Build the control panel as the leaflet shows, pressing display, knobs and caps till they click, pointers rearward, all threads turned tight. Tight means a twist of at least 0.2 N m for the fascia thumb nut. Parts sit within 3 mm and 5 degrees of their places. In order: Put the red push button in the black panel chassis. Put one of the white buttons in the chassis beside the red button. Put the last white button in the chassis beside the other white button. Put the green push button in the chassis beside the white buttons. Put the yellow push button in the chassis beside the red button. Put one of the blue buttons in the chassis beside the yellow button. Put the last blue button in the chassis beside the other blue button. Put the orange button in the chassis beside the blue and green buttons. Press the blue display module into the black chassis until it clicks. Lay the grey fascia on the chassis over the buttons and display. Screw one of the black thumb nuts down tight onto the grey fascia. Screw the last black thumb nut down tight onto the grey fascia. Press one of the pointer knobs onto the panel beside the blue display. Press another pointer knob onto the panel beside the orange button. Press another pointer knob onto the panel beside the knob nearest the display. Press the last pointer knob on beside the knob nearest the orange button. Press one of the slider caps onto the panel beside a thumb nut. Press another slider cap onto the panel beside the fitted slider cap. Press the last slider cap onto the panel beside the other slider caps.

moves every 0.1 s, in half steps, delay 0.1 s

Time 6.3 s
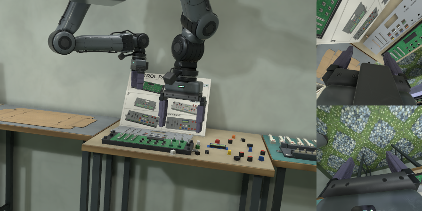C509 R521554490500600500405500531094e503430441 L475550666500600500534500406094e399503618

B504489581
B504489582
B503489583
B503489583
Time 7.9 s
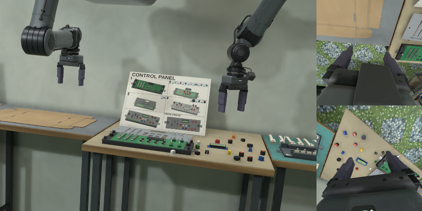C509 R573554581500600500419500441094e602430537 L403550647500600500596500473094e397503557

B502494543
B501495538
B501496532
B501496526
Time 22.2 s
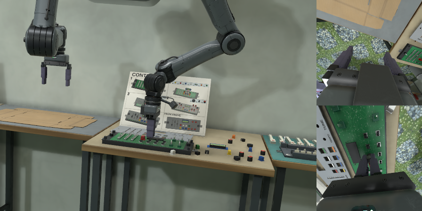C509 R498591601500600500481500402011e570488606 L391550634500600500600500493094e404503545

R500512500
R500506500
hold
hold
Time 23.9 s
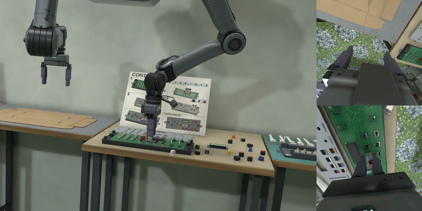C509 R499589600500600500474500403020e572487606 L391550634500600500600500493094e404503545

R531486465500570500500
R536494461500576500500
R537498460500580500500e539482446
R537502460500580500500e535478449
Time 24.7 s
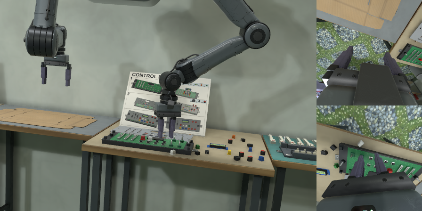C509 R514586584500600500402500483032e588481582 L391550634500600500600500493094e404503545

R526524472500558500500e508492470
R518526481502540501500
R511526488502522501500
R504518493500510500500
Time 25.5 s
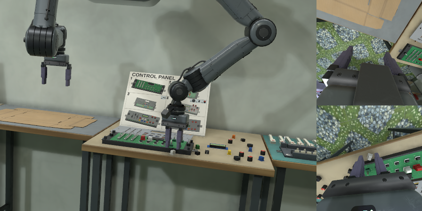C509 R521594577500600500405500531032e589480574 L391550634500600500600500493094e404503545

R497528501500506500500
R497528501
R500520500
hold
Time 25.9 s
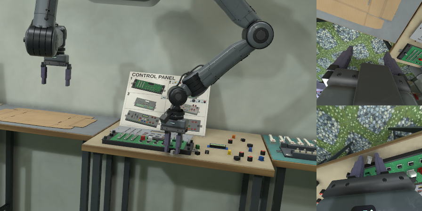C509 R520599577500600500406500534032e587482574 L391550634500600500600500493094e404503545

hold
R500500500500500500468
hold
hold
hold
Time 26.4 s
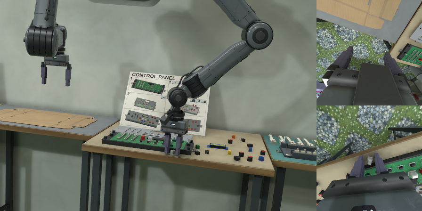C509 R520600577500600500406500534032e587483574 L391550634500600500600500493094e404503545

hold
hold
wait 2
R500486500
R500470500500496500500
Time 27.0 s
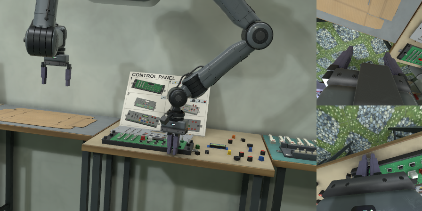C509 R520600577500600500406500534011e587483574 L391550634500600500600500493094e404503545

R503462499500480500500
R500460500500460500500
R497464505500436500500e512484529
R494472508500420500500e506488538
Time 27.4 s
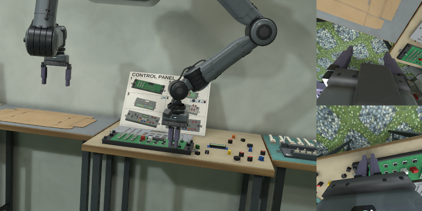C509 R521592577500600500402500518011e590479575 L391550634500600500600500493094e404503545

R493480514500412500500e500494539
R490484518500410500500e495498540
R486488524500410500500e490502544
R483490529500410500500e484504549
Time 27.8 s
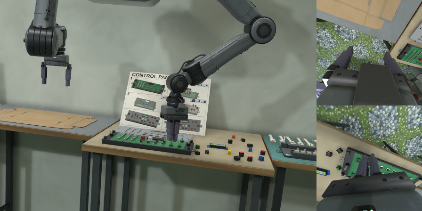C509 R519587580500600500411500454011e591477584 L391550634500600500600500493094e404503545

R478492536500410500500e479508553
R475496544500414500500e474510557
R469502554498434499500
R463508562498456499500
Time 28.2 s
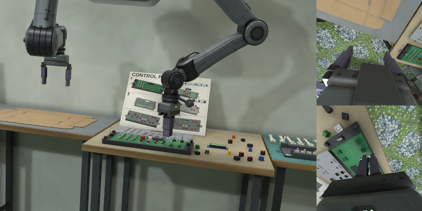C509 R514585588499600500461500408011e586478595 L391550634500600500600500493094e404503545

R467518553500478500500
R479522534
R492514516
hold
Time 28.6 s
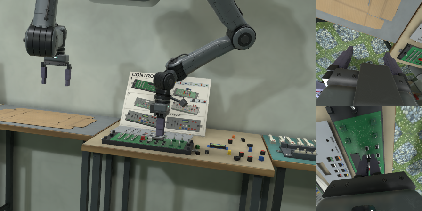C509 R507588599500600500481500402011e579483603 L391550634500600500600500493094e404503545

R500500500
hold
hold
R506506499
R508512498
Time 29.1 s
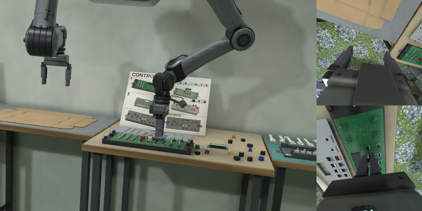C509 R507589599500600500481500402011e578483603 L391550634500600500600500493094e404503545

R506516499
R501520498
R500518500
R500512500
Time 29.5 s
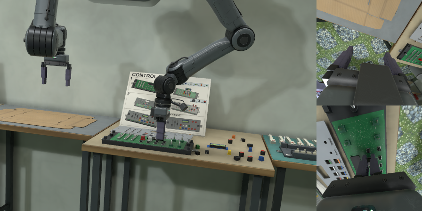C509 R508592599500600500481500402011e578484603 L391550634500600500600500493094e404503545

hold
R500502500
hold
hold
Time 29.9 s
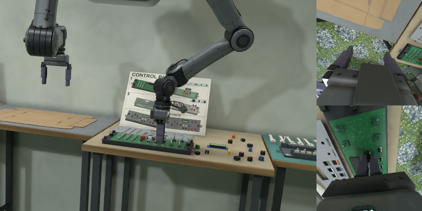C509 R508594599500600500481500402011e577484603 L391550634500600500600500493094e404503545

R500500500500500500510
R500500500500500500509
hold
hold
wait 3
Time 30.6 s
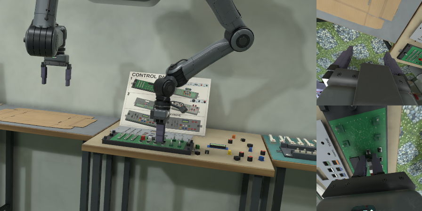C509 R508594599500600500481500402020e577484603 L391550634500600500600500493094e404503545

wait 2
R500482500
R504466501500500500510
R530464506e529470500
R557470509
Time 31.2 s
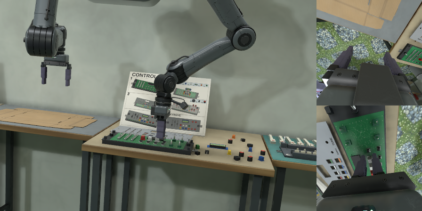C509 R509590599500600500481500402020e579483602 L391550634500600500600500493094e404503545

R588478513500496500500
R609488513500490500500
R620496516500478500500
R619506517500466500500
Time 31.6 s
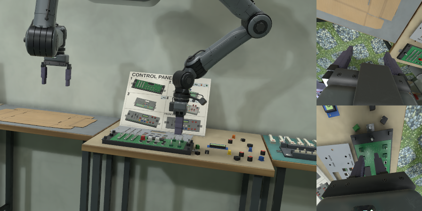C509 R527585602500600500484500401030e591470598 L391550634500600500600500493094e404503545

R600518517500458500500e527456485
R574526511500454500500
R539534507500464500500
R513536502500478500500
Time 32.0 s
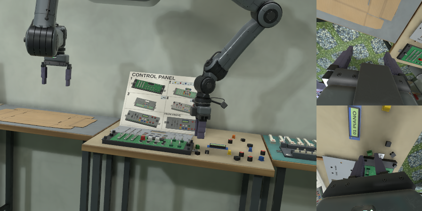C509 R549589605500600500515500401030e598460594 L391550634500600500600500493094e404503545

R500524500
R500508500501498498500
hold
hold
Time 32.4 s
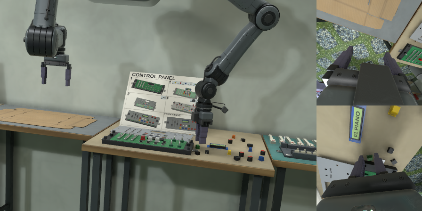C509 R551594605500600500525500403030e597463595 L391550634500600500600500493094e404503545

R497514501
R497528501499502502500
R498528499
R501520498
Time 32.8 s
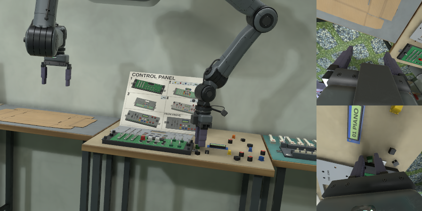C509 R550598605500600500524500403030e595465596 L391550634500600500600500493094e404503545

R500510500
hold
hold
R500500500500500500470
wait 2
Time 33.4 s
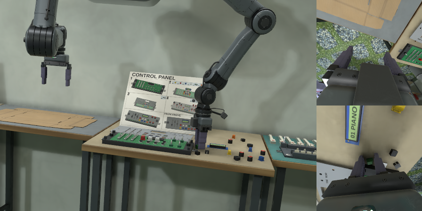C509 R550600605500600500524500403030e594467596 L391550634500600500600500493094e404503545

hold
hold
hold
hold
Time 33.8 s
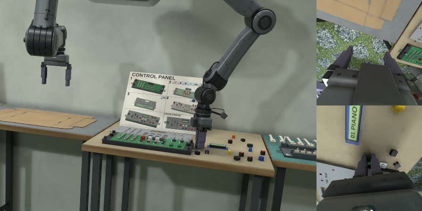C509 R550600605500600500524500403015e594467596 L391550634500600500600500493094e404503545

hold
R500486500
R500470500500498500500
R503456499501482498500
R500450500500462500500
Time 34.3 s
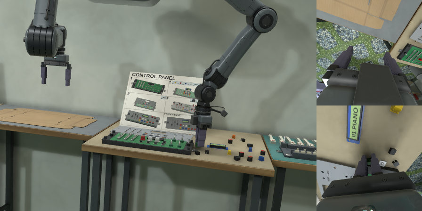C509 R550596605500600500524500403015e595465595 L391550634500600500600500493094e404503545

R484456499500440500500e510472509
R469464496500422500500e500484522
R448474494500414500500e491500528
R436482491500414500500e479514539
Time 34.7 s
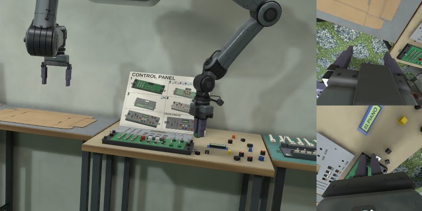C509 R548587605500600500557500418015e598459597 L391550634500600500600500493094e404503545

R417488487500420500500e465528551
R401494489500430500500e454548544
R398506487500456500500e445560535
R408516486500484500500
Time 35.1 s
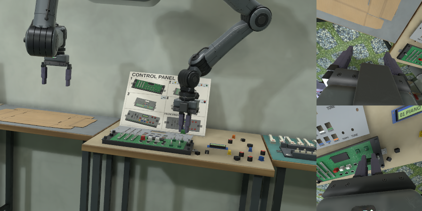C509 R529584603500600500596500473015e591465606 L391550634500600500600500493094e404503545

R433522491
R462524496
R484516499
R496506499
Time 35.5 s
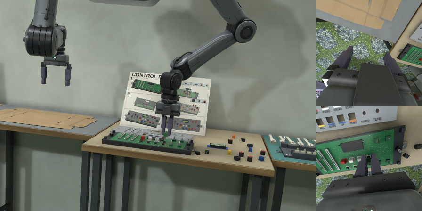C509 R514588600500600500598500480015e580476611 L391550634500600500600500493094e404503545

hold
hold
R500504500
R500510500
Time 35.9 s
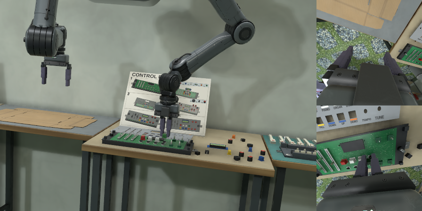C509 R513589600500600500598500480015e579477611 L391550634500600500600500493094e404503545

R501516498
R501520498
R500518500
R500514500
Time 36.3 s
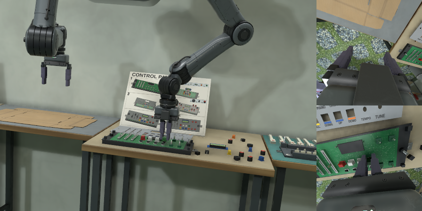C509 R513592600500600500598500480015e578478611 L391550634500600500600500493094e404503545

R500508500
hold
hold
R500502500500498500510
R500502500500498500504
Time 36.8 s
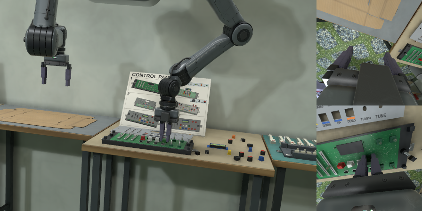C509 R513594600500600500598500480015e577479611 L391550634500600500600500493094e404503545

hold
hold
hold
hold
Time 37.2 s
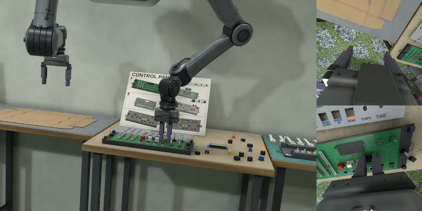C509 R513594600500600500598500481019e577479611 L391550634500600500600500493094e404503545

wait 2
R500482500
R503464499500500500509
R523462498
R549468495498502499500
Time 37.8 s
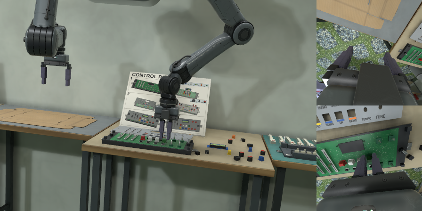C509 R513590600500600500598500481019e579477611 L391550634500600500600500493094e404503545

R576476491
R597484488
R608492486500502500500e569440430
R613496487
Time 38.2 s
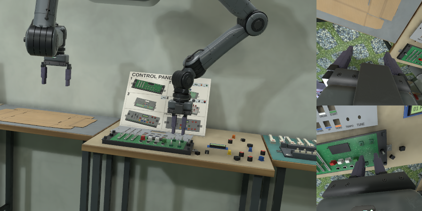C509 R529585598500600500598499480028e591466604 L391550634500600500600500493094e404503545

R614502485
R613506489502502501500e536450435
R612512488e527458441
R608516486
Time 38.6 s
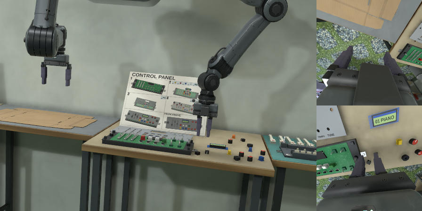C509 R554585596500600500598500479028e602454588 L391550634500600500600500493094e404503545

R593522490
R575528493500502500500
R549530495
R528528497
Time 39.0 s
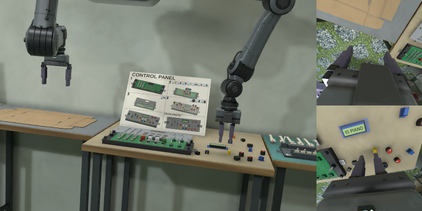C509 R575590593500600500598500478028e604450582 L391550634500600500600500493094e404503545

R510518499
hold
R500500500
hold
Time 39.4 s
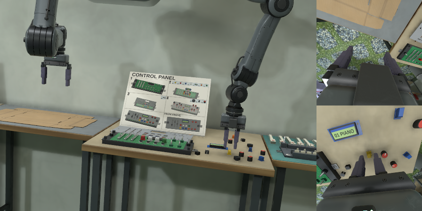C509 R579594593500600500597500478028e604452583 L391550634500600500600500493094e404503545

R500502500
R499516502500498500500
R498528503500496500500
R498528503
R500520500
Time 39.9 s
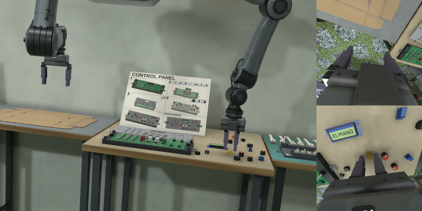C509 R579597593500600500598500479028e602455585 L391550634500600500600500493094e404503545

hold
R500502500
R500500500500500500472
hold
hold
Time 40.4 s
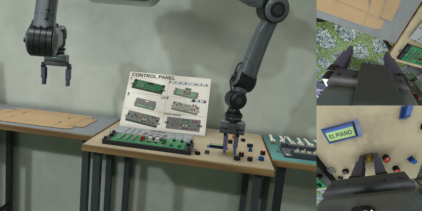C509 R579600593500600500598500479028e601457586 L391550634500600500600500493094e404503545

hold
hold
hold
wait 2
R500486500
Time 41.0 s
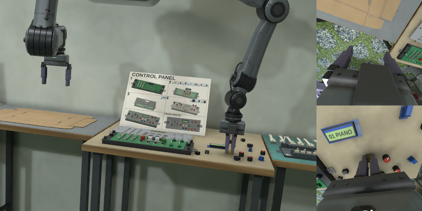C509 R579600593500600500598500479011e601457586 L391550634500600500600500493094e404503545

R497470501
R484458502500508500500
R463454501500520500500
R434460501500534500500
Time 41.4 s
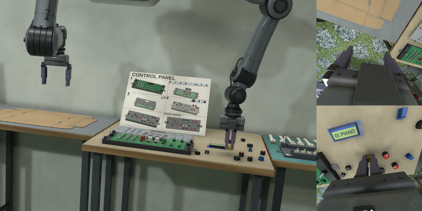C509 R577594593500600500597500477011e603453584 L391550634500600500600500493094e404503545

R411466500500544500500
R395474502500550500500
R390480503500554500500e483534532
R388486502498556499500
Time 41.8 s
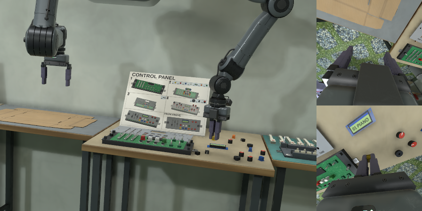C509 R559586594500600500585500448011e603453583 L391550634500600500600500493094e404503545

R390490503500556500500
R387494499499556502500
R389496500499556502500
R388500504500556500500
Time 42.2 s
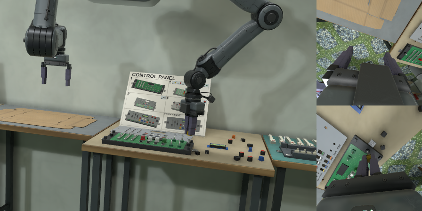C509 R534583594500600500555500417011e597465591 L391550634500600500600500493094e404503545

R388502502498556499500
R389506500498556499500
R392508502500556500500e421578507
R404512503500550500500
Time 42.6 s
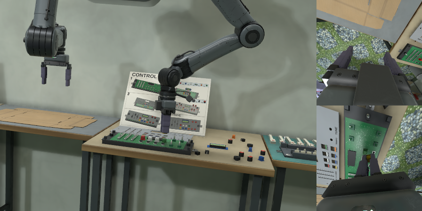C509 R509584594500600499516500401011e583482595 L391550634500600500600500493094e404503545

R421516502500540500500
R445520499500528500500
R467520499501518498500
R484512502
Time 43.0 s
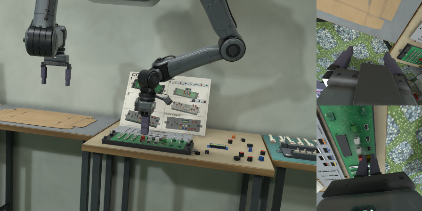C509 R491587594500600499485499401011e568495594 L391550634500600500600500493094e404503545

R494504501500502500500
hold
hold
R500504500
